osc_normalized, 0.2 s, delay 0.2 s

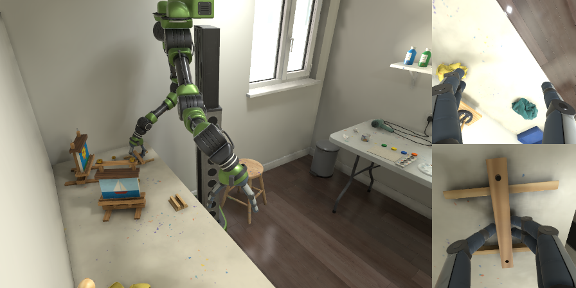R 339 -95 26, -1 0 -100, -96 -29 0, 20, tips 0 -20 145, 12 18 147, -12 17 147. L 40 919 381, 0 4 -100, -88 48 2, 126, tips 0 75 145, 12 -74 147, -12 -74 147. Base. Camera 284 1533 955, -26 -84 -47, -96 28 1

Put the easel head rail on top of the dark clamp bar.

[0.028, 0.009, 0.167, -0.001, 0.001, -0.014, 0.93, 0.000, 0.000, 0.000, 0.000, 0.000, 0.000, 0.000, -0.008, -0.003, 0.000, 0.000, 0.000, 0.000, 0.000, 0.000, -1.00, 0.000, 0.000, 0.000, 0.000, 0.000, 0.000, 0.000, 0.000, 0.000, 0.000, 0.000, 0.000]
